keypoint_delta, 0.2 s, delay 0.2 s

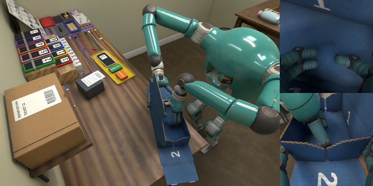R 108 696 547, 12 45 -88, -99 0 -14, 126, tips 0 -77 144, 12 75 144, -12 75 146. L 122 734 471, -27 94 -20, -37 9 92, 27, tips 0 23 130, 12 -21 130, -12 -21 130. Base. Camera 739, -1 75 66, 100 2 0

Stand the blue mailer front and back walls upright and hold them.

R493500498496499503510501500t500518506i500493503m500488504 L497495500497501503502500496t500500500i500500500m500497504 B500500500
